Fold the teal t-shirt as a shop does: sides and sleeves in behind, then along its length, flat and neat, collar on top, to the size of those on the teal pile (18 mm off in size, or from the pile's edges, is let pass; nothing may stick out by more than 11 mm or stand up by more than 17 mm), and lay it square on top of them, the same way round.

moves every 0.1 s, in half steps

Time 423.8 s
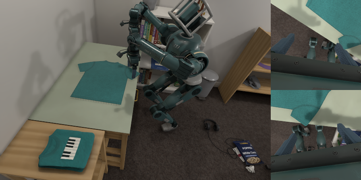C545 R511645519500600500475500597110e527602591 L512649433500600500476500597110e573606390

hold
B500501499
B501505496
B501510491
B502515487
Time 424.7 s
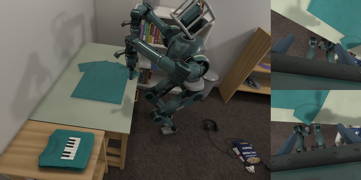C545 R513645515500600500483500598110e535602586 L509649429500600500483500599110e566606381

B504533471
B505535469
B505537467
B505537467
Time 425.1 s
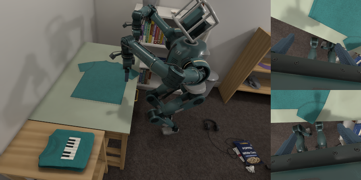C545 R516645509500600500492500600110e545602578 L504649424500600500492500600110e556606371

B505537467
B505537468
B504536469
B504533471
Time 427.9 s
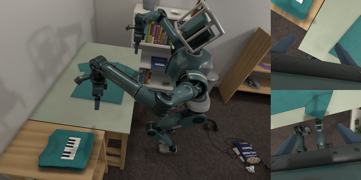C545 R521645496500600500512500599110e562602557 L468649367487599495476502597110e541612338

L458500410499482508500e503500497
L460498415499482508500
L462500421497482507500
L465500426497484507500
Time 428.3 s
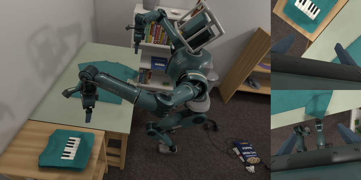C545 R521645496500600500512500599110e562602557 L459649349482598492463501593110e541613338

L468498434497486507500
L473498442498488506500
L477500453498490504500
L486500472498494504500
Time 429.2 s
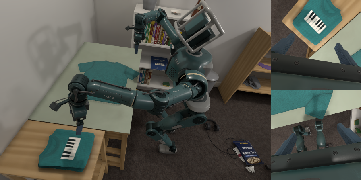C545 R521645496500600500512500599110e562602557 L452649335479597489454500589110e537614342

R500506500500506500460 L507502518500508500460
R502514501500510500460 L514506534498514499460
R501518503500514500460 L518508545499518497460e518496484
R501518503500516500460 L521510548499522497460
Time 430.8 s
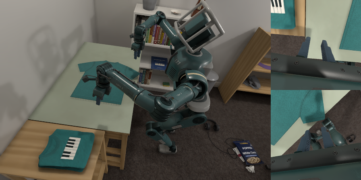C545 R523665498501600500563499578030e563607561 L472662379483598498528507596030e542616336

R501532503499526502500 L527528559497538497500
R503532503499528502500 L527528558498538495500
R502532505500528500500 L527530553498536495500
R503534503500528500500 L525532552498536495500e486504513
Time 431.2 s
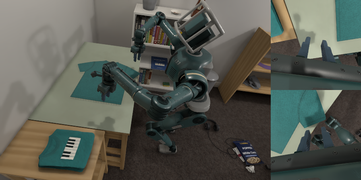C545 R523672498500600500577500563030e563609562 L478668391485599500554508584030e540618338

R503534503500526500500 L522532549498538495500e484500517
R503534503500526500500 L524532545498538495500
R503532503500528500500 L523534543497538497500
R503532503500528500500 L521536542497536497500
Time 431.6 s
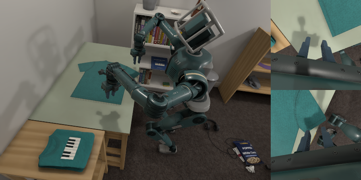C545 R524680499500600500589500547030e562611562 L483675401489599502576507565030e536619341

R503532503500526500500 L520534539498536495500
R503532503500524500500 L520534535498536495500
R503532503500524500500 L520534530497534497500
R503530503500526500500e497504501 L518536529497534497500
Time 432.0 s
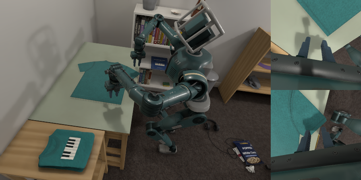C545 R524687500500600500596500529030e561614563 L488682408493600502590506543030e533622344

R501528503500524500500e497504501 L517536527497532497500
R501528503500522500500e497506501 L516534524497532497500
R503528503500522500500 L515534522497530497500
R503526503500522500500 L512532518499528497500
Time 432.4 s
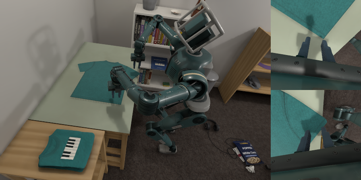C545 R525693501500600500599500512030e560615563 L491690414496600501598504520030e530624348

R502524501500520500500 L511532516500528496500e490508513
R501522503499518502500 L510530513497526497500
R501522503499516502500 L510528511497524497500
R503520503500516500500 L510526511499522497500
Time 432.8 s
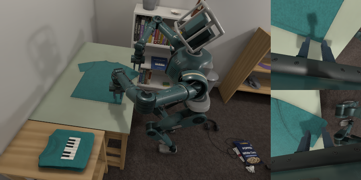C545 R525698501500600500600500498030e560617563 L494696417499600501600501500030e528626351

R502516501500514500500 L508524508499518497500
R500514500500512500500 L506522507498516499500
R500510500500508500500 L503514503500510500500
hold
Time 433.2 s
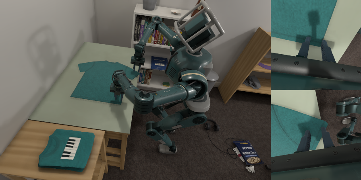C545 R525701501500600500599500489030e559618563 L495701418500600500599500489030e527629352

hold
hold
R499506502 L500506500
R498514504 L500514500498500499500
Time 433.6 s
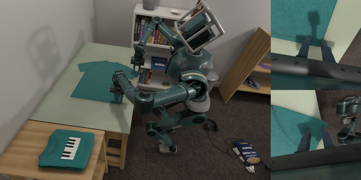C545 R525702501500600500599500489030e559619563 L495702418500600500599500489030e527629352

R497520503 L497518501
R497518501 L497516501
R500512500 L500510500
hold
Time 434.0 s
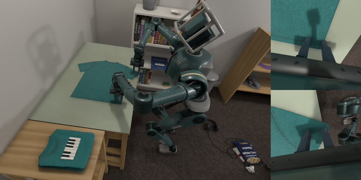C545 R525705502500600500599500489030e558620563 L495705418500600500599500489030e526630353

L500500500
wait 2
R500502500 L500502500
R500504500 L500506500
R500506500 L500508500
R500506500 L500506500
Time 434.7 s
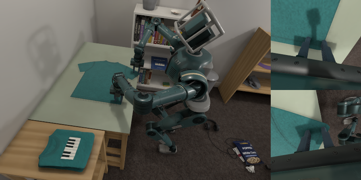C545 R525705502500600500599500489030e558621562 L494705418500600500599500489030e526631353

R500506500 L500506500
R500506500 L500506500
R500506500 L500508500
R500506500 L500508500
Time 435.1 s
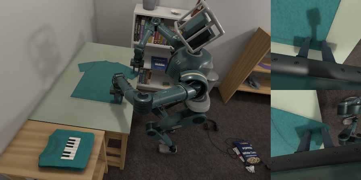C545 R525707502500600500599500489030e557621562 L494706418500600500599500489030e526631353

R500506500
R500506500
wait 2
R499506502499500497492 L500508500500500500492
L500506500
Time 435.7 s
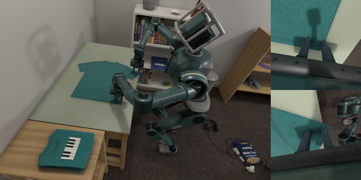C545 R525707502500600500599500489025e557622562 L494706418499600500599501489026e526631353

R500506500500500500492 L503506499499500497492
L503506499499500497492
R502506501500500500493 L503508499501502498492
L503508499501502498494
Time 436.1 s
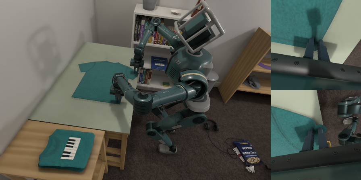C545 R525707502500600500599500489013e558622562 L494706418500600500599500489011e526631353

R500506500501500498496 L503506499498500499496
L501506498498500499497
R502506501500500500497 L501508498501500498497
hold
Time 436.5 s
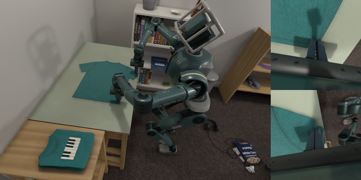C545 R525707502500600500599500489000e557622562 L494706418500600500599500488003e526631353

hold
L501508498498500499500
hold
hold
hold
hold
hold
L501506498
hold
L501508498
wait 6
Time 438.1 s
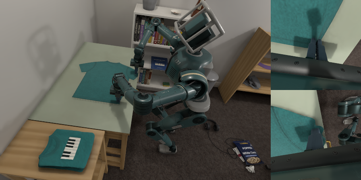C545 R525707502499600500599501489000e558622562 L494706418500600500599500489003e526631353

R500494500
R501486503502500496500
R499482502
R497482501
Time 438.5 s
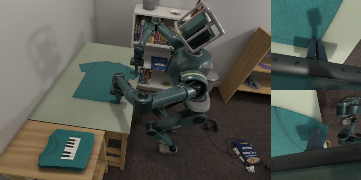C545 R525704502501600500599499489000e558621562 L494706418500600500599500489003e526632353

R497488501
hold
R498500499
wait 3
R497498501500500500540
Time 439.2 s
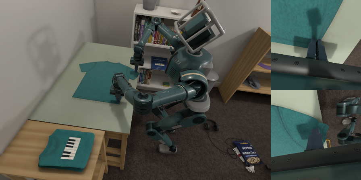C545 R525703502501600500599499489000e558620563 L494706418500600500599500489003e526631353

R494498499500500500540
R491496500499500502540
R491496500499500502534
R492496503
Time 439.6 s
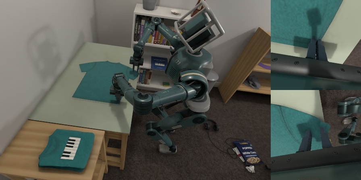C545 R523702502500600500599500489028e558620563 L494706418500600500599500489003e526631353

R493496501
hold
hold
hold
R499508497
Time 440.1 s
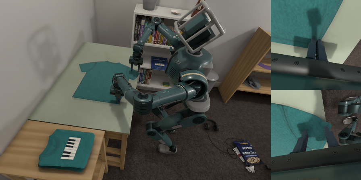C545 R522701502500600500599500489044e558620563 L494706418500600500599500489003e526631353

R498516495
R498520495
R498518495
hold
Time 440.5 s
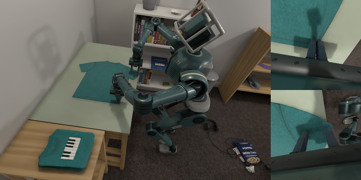C545 R522705501500600500599500489044e557621561 L494706418500600500599500489003e526631353

R499504497498500499500
hold
hold
hold
R500502500
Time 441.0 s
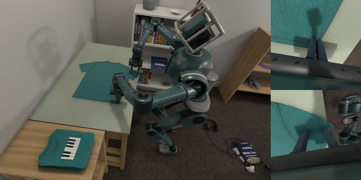C545 R522705501500600499599500489044e556621561 L494706418500600500599500489003e526631353

R500506500
R500508500
R498506499
R500506500
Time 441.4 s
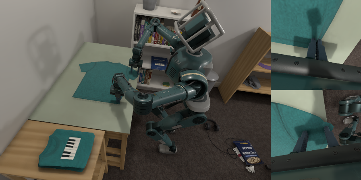C545 R522707501500600499599500489044e556622561 L494706418500600500599500489003e526631353

R500506500
R500506500
R500508500
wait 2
R500506500501500498492
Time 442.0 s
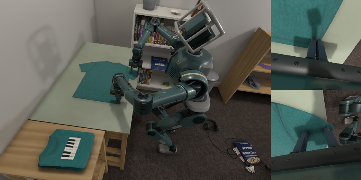C545 R522707501500600499599500489044e556622561 L494706418500600500599500489003e526631353

hold
R500506500500500500492
hold
R502506501500502500492
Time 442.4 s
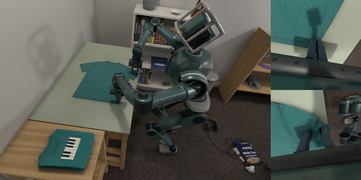C545 R522707501500600499599500489028e556622561 L494706418500600500599500489003e526632353

hold
R499506502501500498492
hold
R502508501500500500493
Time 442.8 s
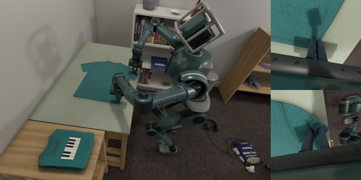C545 R522707501500600500599500488012e556622561 L494706418500600500599500489003e526632353

R502506501
R502506501501500498496
R502508501501500498500
R501506503500500500497
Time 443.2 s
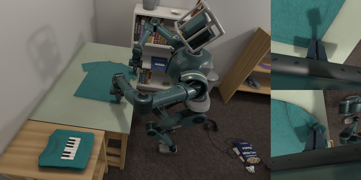C545 R522707501500600500599500488004e556622561 L494706418500600500599500489003e526631353

hold
hold
R500508500
hold
hold
R499506502
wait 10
R502508501
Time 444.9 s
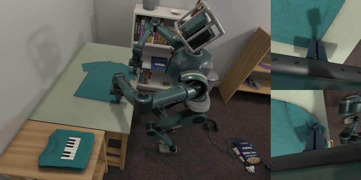C545 R522707501500600499599500488004e556622561 L494706418500600500599500489003e526632353

hold
hold
hold
R499502502501500498500 L503504499
R502498501 L503500499
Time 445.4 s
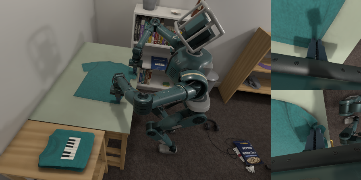C545 R522707501500600500599500488004e556622561 L495706418500600500599500489003e526631353

R508498501 L510498498
R517498501 L519498497501500498500
R522498499 L525500498
R525498498 L529500499
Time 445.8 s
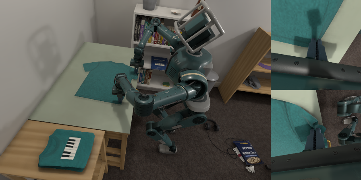C545 R526706501500600500599500488003e557622562 L499706418500600500599500489003e527631351

R529500499 L533500499
R530500500 L536500498
R533500499 L537500496
R533500499 L538500497
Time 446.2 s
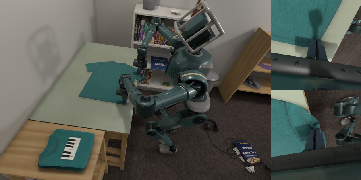C545 R532706501500600500599500488003e560622564 L506706417500600500599500489003e528631348

R533500499 L538500497
R535500500 L538500497
R535500500 L538500499e506494492
R533500499 L536502498e505492493
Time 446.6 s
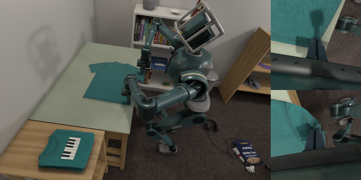C545 R540706500500600500599500488003e562623566 L515706417500600500599500489003e530631346

R529500497 L533502499
R527500499 L531500498
R522500499e503494499 L527500499
R518500499 L522500499
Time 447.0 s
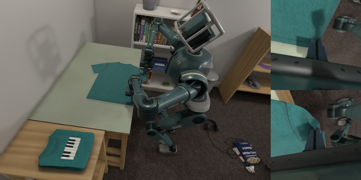C545 R545706500500600500599500488003e563622567 L521706416500600500599500488003e531630345

R511500500
L504500500
hold
hold
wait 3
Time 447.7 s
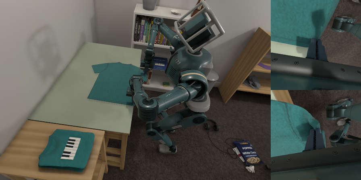C545 R546706500500600500599500488003e564622567 L522706416500600500599500489003e531630344

R498490499501498498500 L498496499501500498500
R496478500502498496500 L496490500500500496500
R491468500501500494500 L494484499500498496500
R488466502499500493500 L496482500498500495500
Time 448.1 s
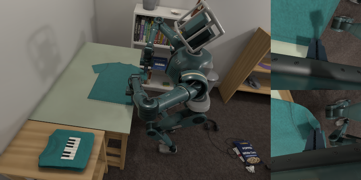C545 R544701500504600500599496489003e564620567 L521703416503600500599497489003e531630344

R487464501499500493500 L493482501499500493500
R484464502499500493500 L490482502500500491500
R480462502500500491500 L488482502500500491500
R475464502500500491500 L488482502499500493500
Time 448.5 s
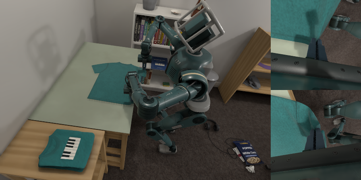C545 R541693501509600499599491489003e565617567 L519699416509600499599491489003e531628345

R470464504500498491500 L487482501498500490500
R467466505500498491500 L484482502498500490500
R463472504500500491500 L481484503500500491500
R461474505500500491500e485488485 L480486502500500491500
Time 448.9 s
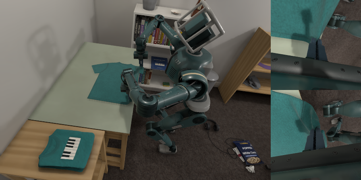C545 R533686501516599499598484489003e563615565 L515696417516599498598484489003e530627347

R458478506498500490500e484488482 L480490502500500491500
R456482505498500490500 L479492504500500491500
R456488505500500491500 L479494504498500488500
R456492505500500491500 L480494502498500488500
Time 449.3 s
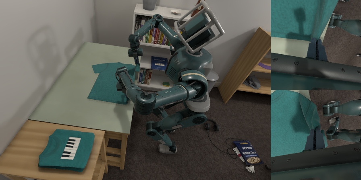C545 R524682503523597498597477489004e559613561 L511694418523597497597477489003e528628350

R458496506500500491500 L480498502500500491500
R459498504500500491500 L480500502499500493500e490498518
R462502503500500491500 L482502501499500493500e490500518
R463506504499500493500 L482502501499500493500e490502518
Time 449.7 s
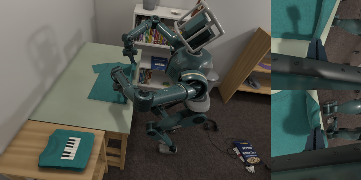C545 R515682504529596497595470489004e553615556 L507694418529596497595471489003e526628354

R467506505499500493500 L484504502499500493500
R472508505501500494500 L487504501499500493500
R475510502500500496500 L488504502501500494500
R480510502500500496500 L490504502500500496500
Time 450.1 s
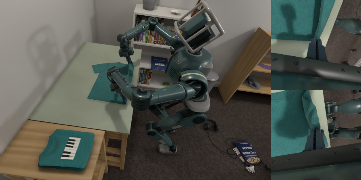C545 R509684505533594497594466490004e549617553 L504695418533594496594466489003e524629357

R488504502
hold
R500500500
hold
hold
